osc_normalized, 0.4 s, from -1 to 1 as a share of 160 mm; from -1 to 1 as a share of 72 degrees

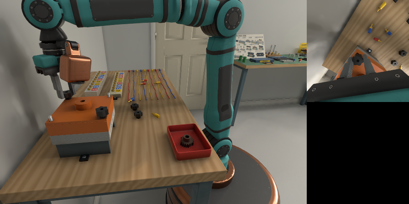R 618 296 143, 0 0 -100, -41 -91 0, 30. Camera 273 731 349, 14 -88 -45, -99 -15 -1

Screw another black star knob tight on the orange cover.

[-0.003, 0.003, 0.000, 0.000, 0.000, -0.649, 1.00]
